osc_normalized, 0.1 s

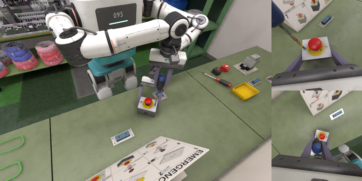R 465 38 235, 1 0 -100, -68 -73 -1, 35. L 429 20 31, 39 -44 -81, -74 -67 0, 101. Base. Camera 723 -274 638, -54 37 -76, 53 84 3

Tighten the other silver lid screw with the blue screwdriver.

[-0.005, -0.002, 0.005, 0.003, -0.001, 0.324, 1.00, 0.000, 0.000, 0.000, 0.000, 0.000, 0.000, -0.42, 0.000, 0.000, 0.000]
